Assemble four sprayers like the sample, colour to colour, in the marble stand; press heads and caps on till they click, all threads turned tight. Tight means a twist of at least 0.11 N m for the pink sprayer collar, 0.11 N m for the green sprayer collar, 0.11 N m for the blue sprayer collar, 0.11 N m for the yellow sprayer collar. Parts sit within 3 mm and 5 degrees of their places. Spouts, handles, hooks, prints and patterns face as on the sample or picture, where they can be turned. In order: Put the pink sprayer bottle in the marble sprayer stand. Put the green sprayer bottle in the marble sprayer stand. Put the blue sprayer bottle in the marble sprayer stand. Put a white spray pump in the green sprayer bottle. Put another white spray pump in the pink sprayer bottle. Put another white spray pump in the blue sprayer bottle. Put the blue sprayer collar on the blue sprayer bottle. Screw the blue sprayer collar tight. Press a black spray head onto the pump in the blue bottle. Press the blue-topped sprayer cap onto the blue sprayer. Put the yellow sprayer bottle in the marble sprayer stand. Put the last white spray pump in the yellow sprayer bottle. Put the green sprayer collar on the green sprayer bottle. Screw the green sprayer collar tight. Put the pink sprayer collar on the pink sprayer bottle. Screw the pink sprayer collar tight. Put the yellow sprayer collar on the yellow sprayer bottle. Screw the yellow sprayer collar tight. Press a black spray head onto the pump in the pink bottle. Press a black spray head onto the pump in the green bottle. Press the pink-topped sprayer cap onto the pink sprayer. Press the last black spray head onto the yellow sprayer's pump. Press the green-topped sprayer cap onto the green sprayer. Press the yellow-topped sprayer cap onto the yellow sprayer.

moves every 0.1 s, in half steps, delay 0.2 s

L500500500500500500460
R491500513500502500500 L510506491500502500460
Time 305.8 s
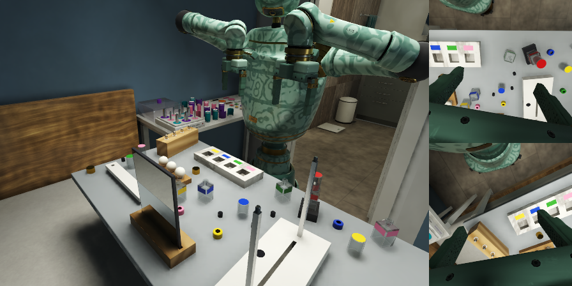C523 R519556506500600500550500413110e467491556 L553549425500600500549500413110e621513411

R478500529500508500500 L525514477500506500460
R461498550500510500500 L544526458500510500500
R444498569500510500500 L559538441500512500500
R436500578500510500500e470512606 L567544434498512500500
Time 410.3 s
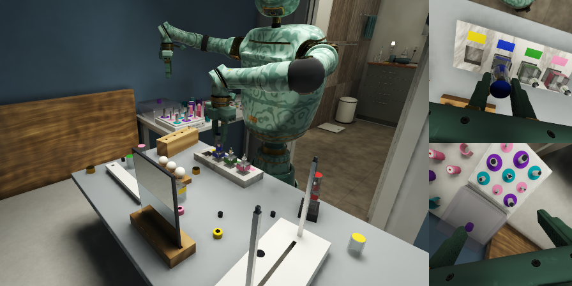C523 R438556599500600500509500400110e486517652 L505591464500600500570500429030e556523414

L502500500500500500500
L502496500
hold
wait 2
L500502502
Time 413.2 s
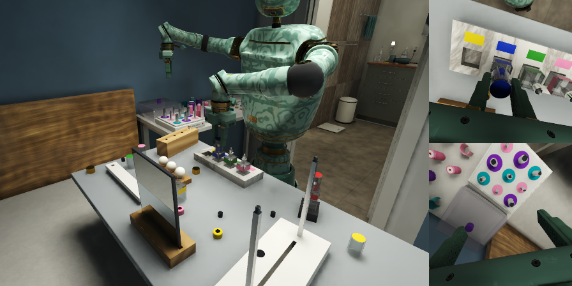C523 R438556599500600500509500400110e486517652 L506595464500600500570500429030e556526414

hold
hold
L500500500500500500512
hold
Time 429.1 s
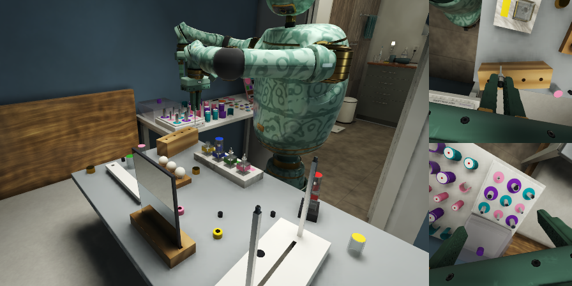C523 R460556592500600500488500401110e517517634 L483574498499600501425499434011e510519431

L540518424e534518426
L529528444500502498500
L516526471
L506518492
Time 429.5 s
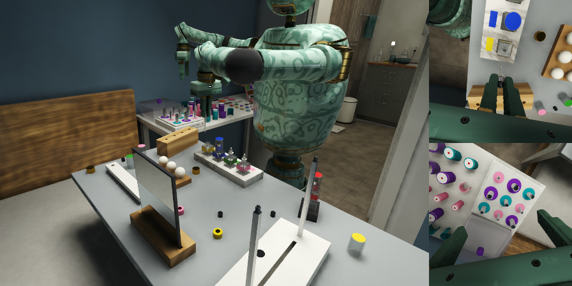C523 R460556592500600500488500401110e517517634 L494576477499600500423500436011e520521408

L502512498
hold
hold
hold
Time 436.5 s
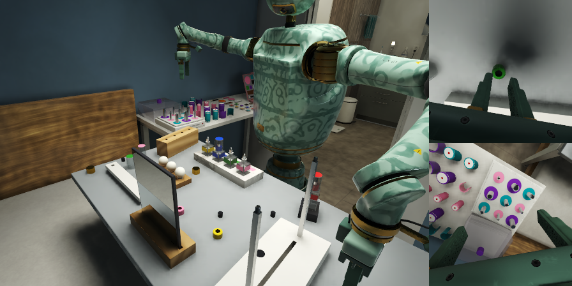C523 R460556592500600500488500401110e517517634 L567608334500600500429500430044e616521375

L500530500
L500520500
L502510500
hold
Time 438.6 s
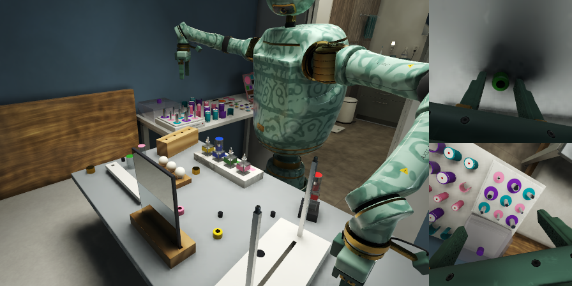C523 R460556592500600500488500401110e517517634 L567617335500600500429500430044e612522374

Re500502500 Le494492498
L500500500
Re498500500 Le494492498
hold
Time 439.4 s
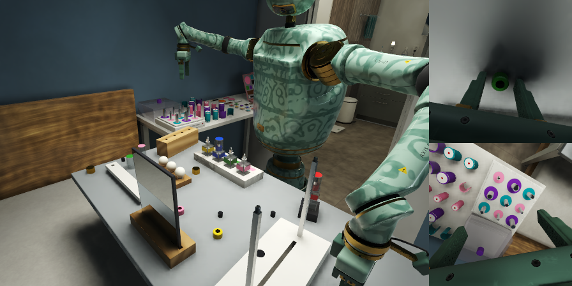C523 R460556592500600500488500401110e517517634 L567617335500600500429500430044e610519373

Re500500500 Le492490498
hold
Le490488499
hold
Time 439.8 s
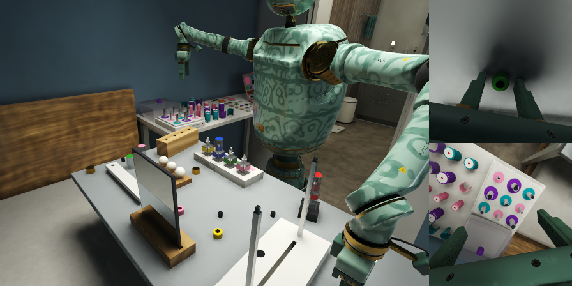C523 R460556592500600500488500401110e517517634 L567617335500600500429500430044e608517373

Le490486499
L502500500
Le482482497
hold
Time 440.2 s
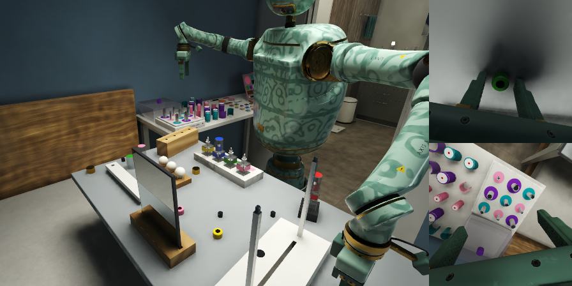C523 R460556592500600500488500401110e517517634 L567617335500600500429500430044e606515372

Le480484497
hold
hold
L500498500
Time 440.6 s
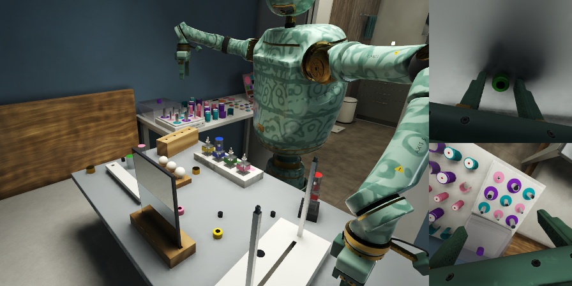C523 R460556592500600500488500401110e517518634 L567617335500600500429500430044e603512372

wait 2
L502500500500500500460
L502500500500500500460
L500500500500500500460
L500498500500500500490
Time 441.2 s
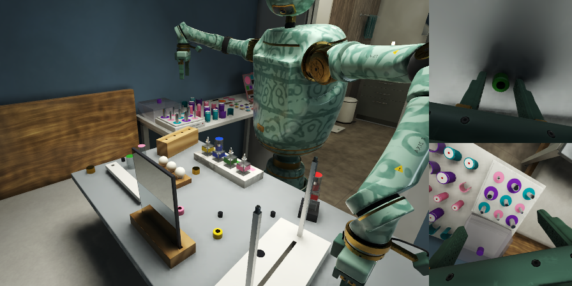C523 R460556592500600500488500401110e517518634 L567617335500600500429500430024e602511372

L500492500500500500490
L500468502500500500490
L500440502500498500500
L496412502500494500500
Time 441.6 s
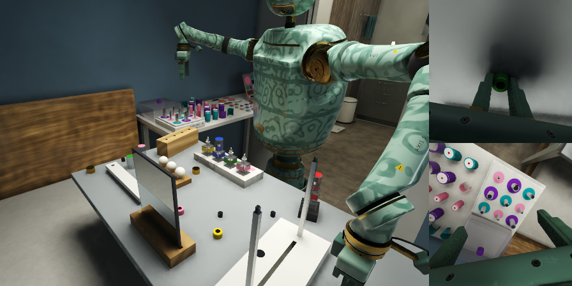C523 R460556592500600500488500401110e517518634 L567616335500600500429500430024e602511372

L494398506502490500500
L489392511502488500500e496416528
L481392515502486500500e496422532
L471396522502484500500e510440532
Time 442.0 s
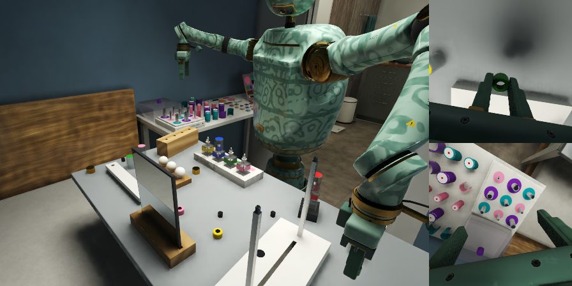C523 R460556592500600500488500401110e517518634 L566596336500600500433500426024e601495375

L463402528502482500500e517456527
L456408534500478500500e513462525
L450416543500474500500e503466524
L441426551502472500500e499474518
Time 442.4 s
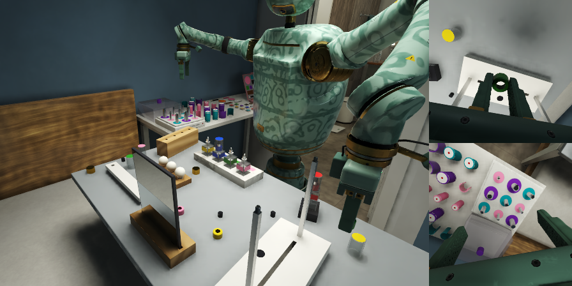C523 R460556592500600500488500401110e517518634 L559574341500600500443500418024e602480382

L435438560502472500500e497484510
L433452566502470500500e488486507
L432464574502468502500e478486505
L430474582502466502500e476492501
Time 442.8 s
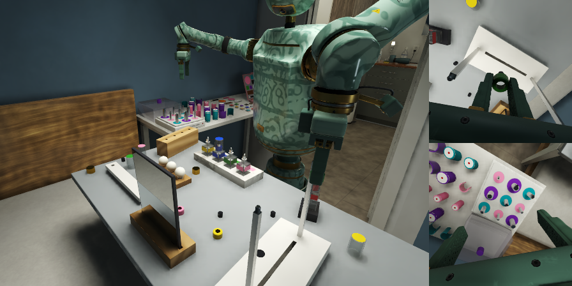C523 R460556592500600500488500401110e517518634 L545559353500600499462500408024e602474386

L434486586502466502500e474500495
L441498589502466500500e464496498
L445506595502466502500e458496498
L449514599500466502500e458504494
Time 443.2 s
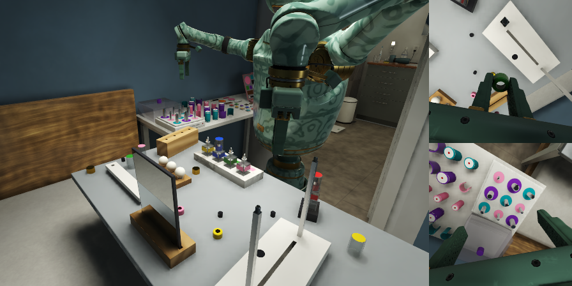C523 R460556592500600500488500401110e517518634 L531554370500600500487500401024e597472387

L455520601500466502500e456510492
L461526600502466502500e448506497
L467532600504466502500e442502503
L475536601502466502500e438506503
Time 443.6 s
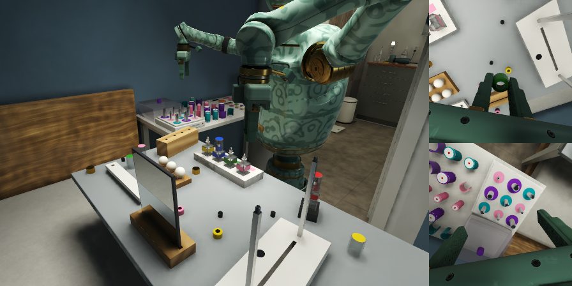C523 R460556592500600500488500401110e517518634 L520558392501600499513499401024e586471387

L479540603502468502500e436514501
L485542601502468502500e430518504
L491544601502468502500e426522506
L495548600502466502500e421526512
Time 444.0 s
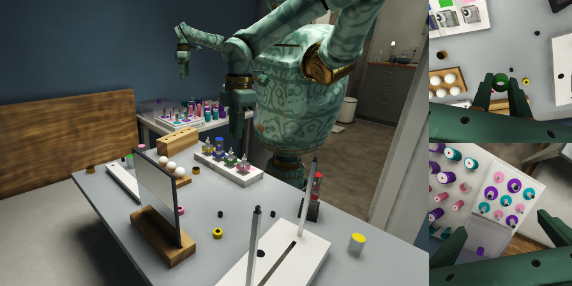C523 R460556592500600500488500401110e517518634 L514567416501600499540498408024e568473389

L499552600504466502500e417532516
L501554598504466502500e413538525
L505554592502466502500e417560514
L508554578502466502500e432588494
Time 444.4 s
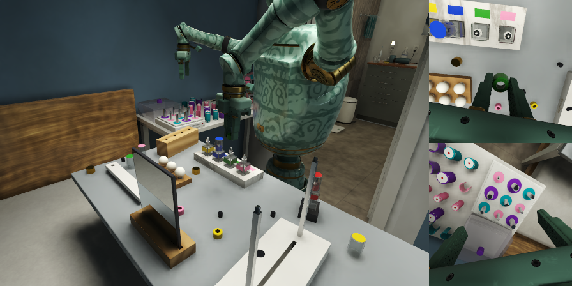C523 R460556592500600500488500401110e517518634 L514577435501600499559499419024e554477392

L505546556504468502500e451592489
L503532528502480502500e475562487
L502518508e492530492
L502508502e498514496
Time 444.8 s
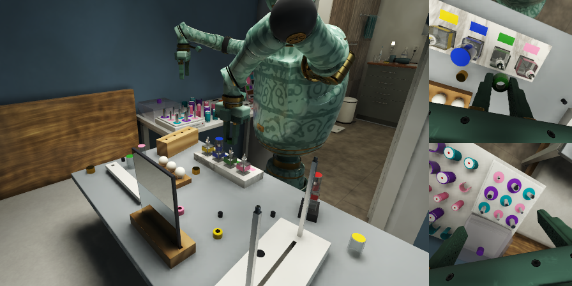C523 R460556592500600500488500401110e517518634 L515588450500600499577500436024e537495393

Le500502498
hold
hold
L502506506e494514500
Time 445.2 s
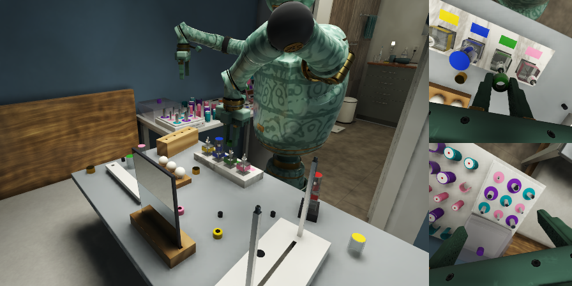C523 R460556592500600500488500401110e517518634 L515589450500600500577500437024e537496392

L505514512500500498500e488530497
L504522508e490534499
L502526502e492532498
L502524500e496526496
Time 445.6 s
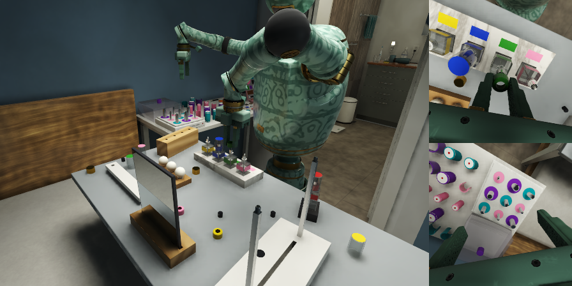C523 R460556592500600500488500401110e517518634 L516591452501600500577499436024e536499392

L502520500
L500512498
L502510498
L502504498
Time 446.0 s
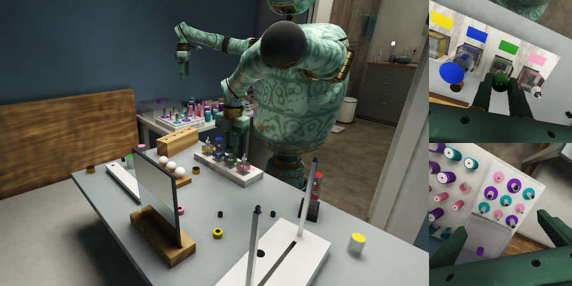C523 R460556592500600500488500401110e517517634 L516596452501600500577499436024e534505392

hold
hold
L504502498 B500499500
L506502494 B501497500
L509502489500500500500 B502495500
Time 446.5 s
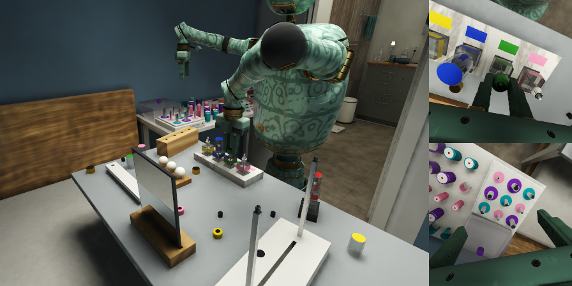C523 R460556592500600500488500401110e517517634 L516597452501600500577499436024e535506392

L511502487 B503492500
L513502483 B504490501
L515502481 B504489501
L517502477 B504487501
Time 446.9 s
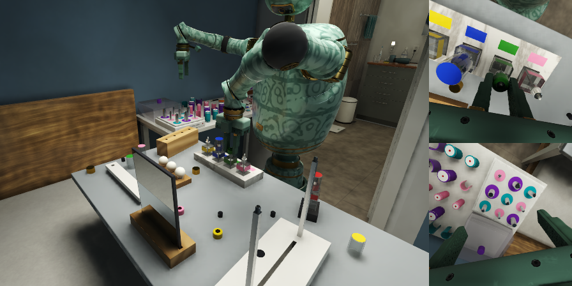C523 R458556594500600500488500401110e515517637 L516597452500600500577500436024e535505392

L519502477 B505486501
L519502479 B505487501
L517502479 B505488500
L515502481 B504489500
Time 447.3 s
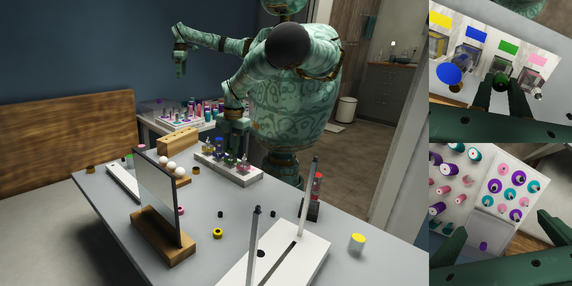C523 R454556599500600500489500401110e511517642 L516597452500600500577500437024e537505393

L513502483 B503491500
L511502487500502500500 B503493501
L508502492 B502495501
hold
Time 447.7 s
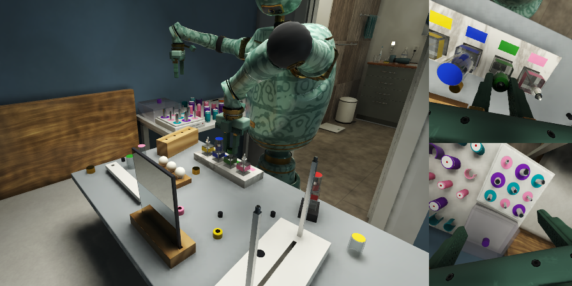C523 R451556602500600500489500401110e509517645 L516597452501600500577500437024e538505393

hold
hold
hold
hold
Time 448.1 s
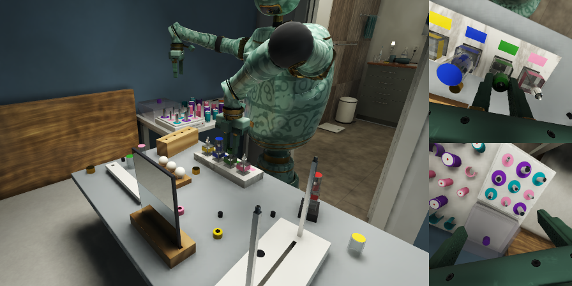C523 R450556603500600500489500401110e507517646 L516597452501600500577500436024e539505393

L500498500
Le494486506
L500496502
L502496504e492484508
hold
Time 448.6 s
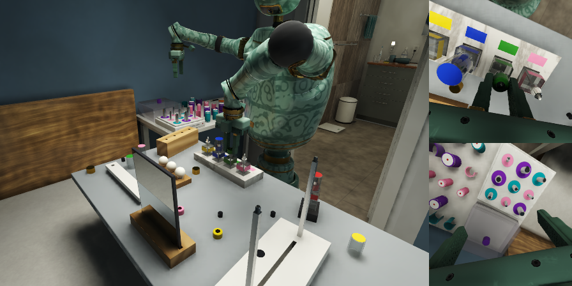C523 R450556603500600500489500401110e507517646 L516597452501600500577500436024e539504394

L500500500
L502504500
L502506500
L500508500
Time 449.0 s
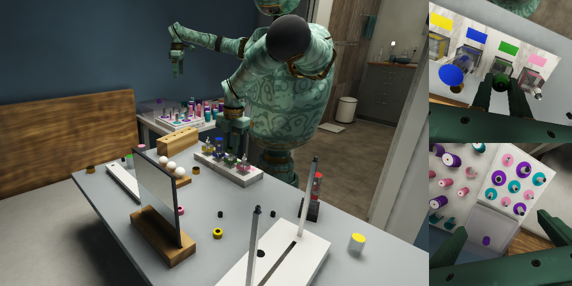C523 R450556603500600500489500401110e508517646 L516596452501600500577500436024e538502395

L500508500
hold
L500506500500500500500
hold
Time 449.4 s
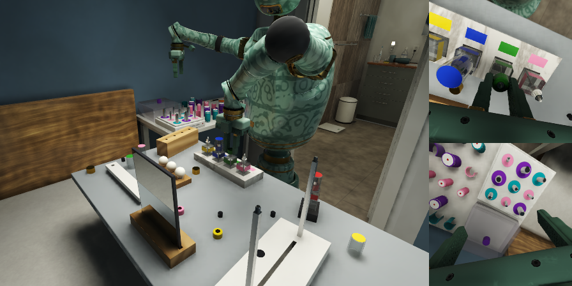C523 R450556603500600500489500401110e508517646 L516597452500600500577500436024e537503395

hold
L500504500
L500500500
L500498500
hold
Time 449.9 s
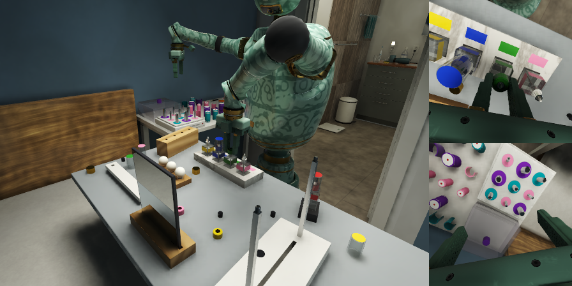C523 R450556603500600500489500401110e507517646 L516597452500600500577499436024e537502395

hold
L500500500
L500504500
L502508500
hold
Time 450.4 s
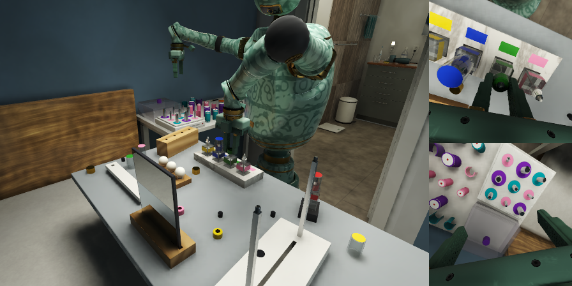C523 R450556603500600500489500401110e508517646 L516598452500600500577500436024e537503395

hold
L500502500500500500512
hold
hold
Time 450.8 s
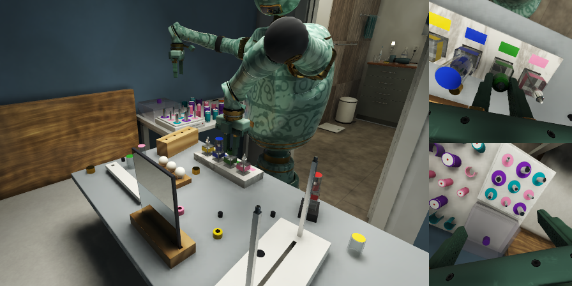C523 R450556603500600500489500401110e508517646 L516598452500600500577500436036e537503396

L502498500
hold
hold
L500496500
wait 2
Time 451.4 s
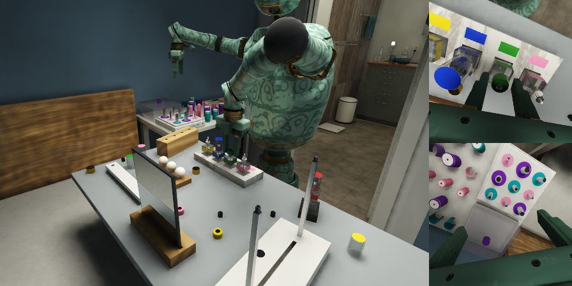C523 R450556603500600500489500401110e508517646 L516598452500600500577500436036e537503395

hold
hold
hold
L502500500
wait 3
L502500500500500502464
hold
L500498500500500500500
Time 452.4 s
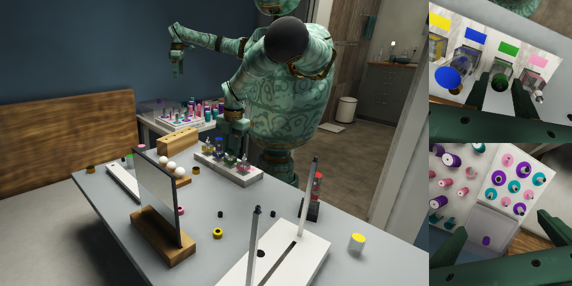C523 R450556603500600500489500401110e508517646 L516598452500600500577500436036e537503395

L500498500
L500500500500524500500
L500500500500570500500e502504498
L500500500498600500500e502508496
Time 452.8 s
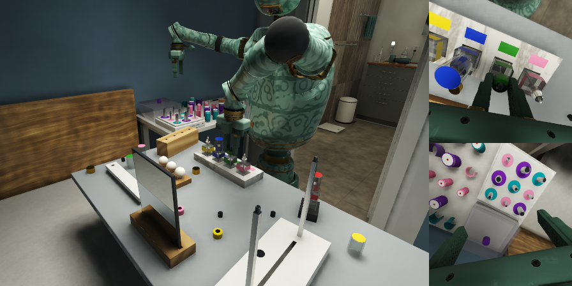C523 R450556603500600500489500401110e508517646 L516598452500600500577500436024e537503395

L500500500498608500500
L500500500500608500500e502506500
L500500500500610500500e506508494
L502500500498610500500
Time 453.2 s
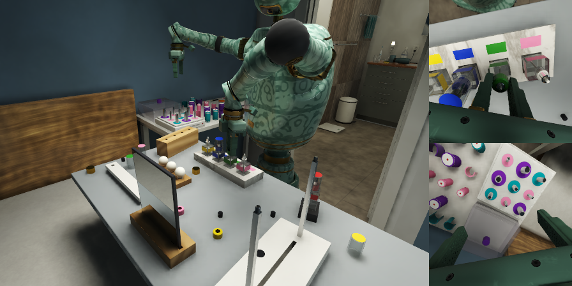C523 R450556603500600500489500401110e508517646 L516598452500600500512500401024e537504395

L500498500498610500500
L500500500500608500500e496486506
L502500500500608500500
L502498500498610502500e498498504
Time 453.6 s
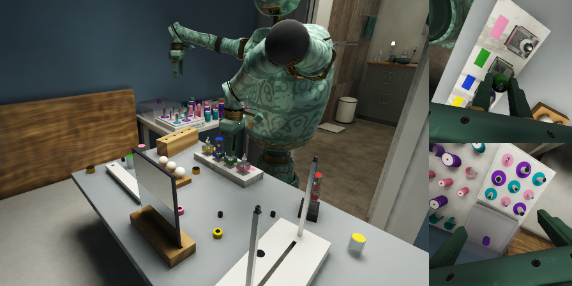C523 R450556603500600500489500401110e507517646 L516598452500600500442500419024e537504395

L500500500498608500500e502504496
L500500500498608500500
L500500500498610500500e502504496
L502498500498610500500
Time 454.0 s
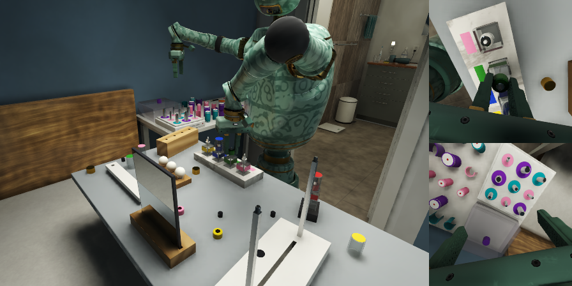C523 R450556603500600500489500401110e507517646 L516598452500600500401500488024e537503395

L502500500498608500500e502504496
L500500500498610500500
L500500500500610500500e504504496
L500500500500608500500
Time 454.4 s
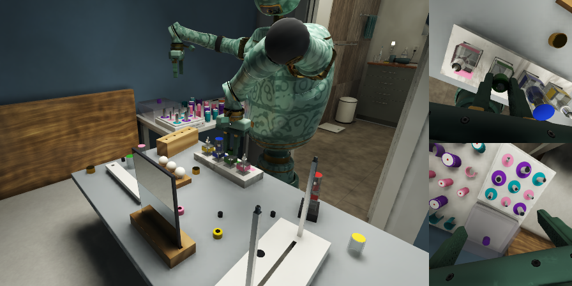C523 R450556603500600500489500401110e507517646 L516598452500600500424500565024e537504395

L502500498498608502500e506506494
L502500500498610502500
L500500500498610500500e492484506
L500500498498610500500
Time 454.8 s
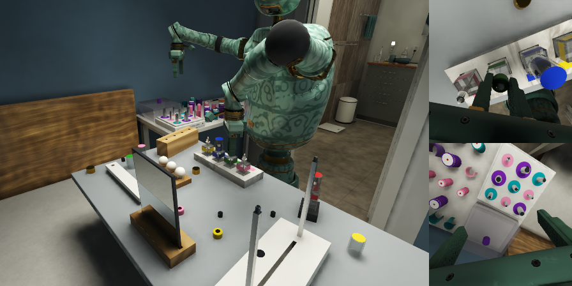C523 R450556603500600500489500401110e507517646 L516598452500600501508499600024e538505394

L500500498500608500500
L500500500500606500500e500502500
L500500500498604502500
L500500500498578502500e502504496
